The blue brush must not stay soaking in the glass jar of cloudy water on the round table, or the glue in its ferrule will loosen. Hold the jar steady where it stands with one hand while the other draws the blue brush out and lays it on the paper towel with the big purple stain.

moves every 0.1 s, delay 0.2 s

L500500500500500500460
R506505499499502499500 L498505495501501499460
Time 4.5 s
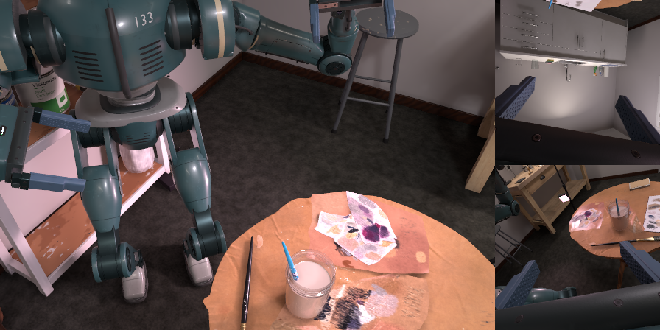C543 R437610374589541522518515403110e348646389 L544579415495535406598482488110e554630493

R516512497499504498500 L494513488503503498460
R528522496498506497500 L490523479505506497460
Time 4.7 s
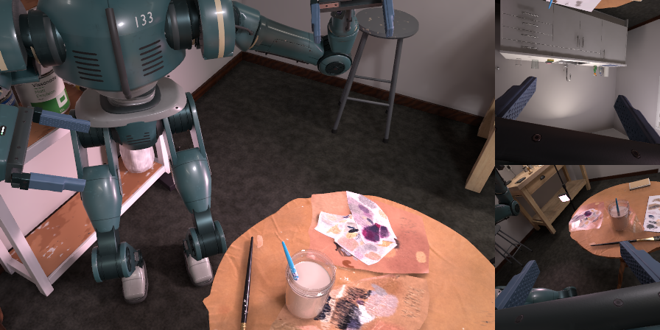C543 R437611374589540521517515402110e349646390 L544580414495535407598482488098e554630493

R537531494497509495500 L488531472507508496460
R541536494496510495500 L486535468507509496460
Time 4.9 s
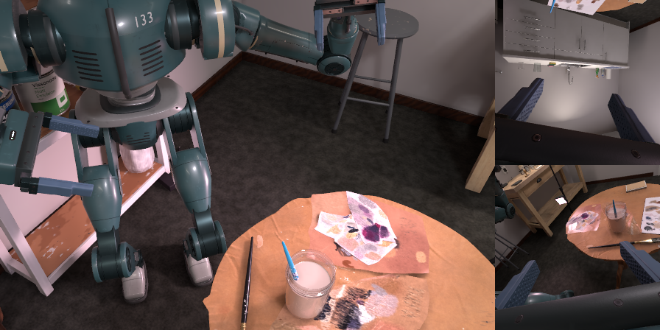C543 R443615373591539517513513402110e350649391 L542584410492539408597480483080e554630493

R542537495497510495500 L485536468507509495500
R542537495497510495500 L485536467507508495500
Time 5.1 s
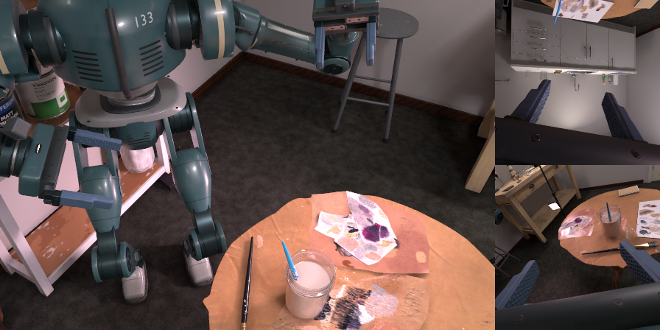C543 R452622372593535510507510401110e354655395 L539591403487544411595479476062e555630493

R541538495497509495500e524526523 L485535467507508496500
R536533496497508496500 L487531471506507496500
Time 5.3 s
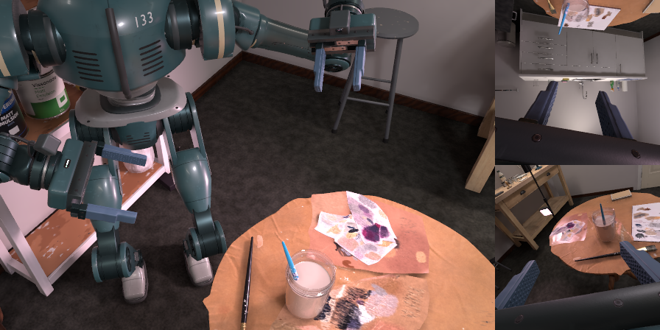C543 R460629371595532503500508400110e358660399 L536599396484549414592477469044e555627494

R529526496498507496500 L490525477505506497500e508464506
R523520497498506497500 L492519482504505498500e506465501
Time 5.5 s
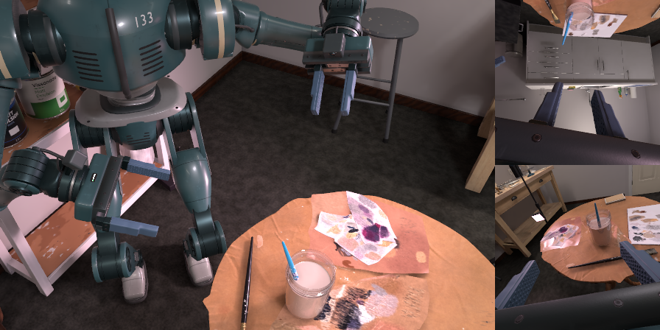C543 R468637370596529497495507400110e363665404 L533606390481554418590476463040e557621494

R522521497498505497500 L493518483504504498500e504486490
R529525495498507497500 L491523478504505497500e500518468
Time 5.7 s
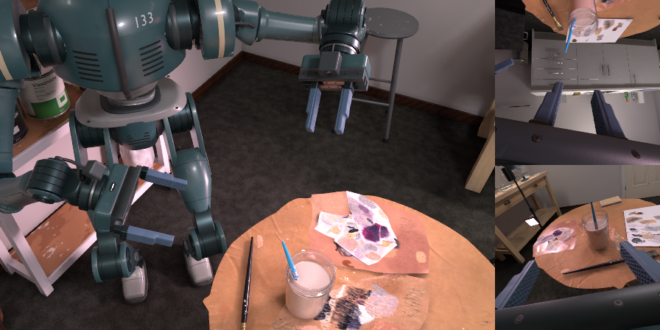C543 R473641370596526492491505401110e366667407 L531610386479557421588476459040e559613495

R538531493497509496500 L488531471506507496500e497534455
R543532492496510495500 L485536468507509495500
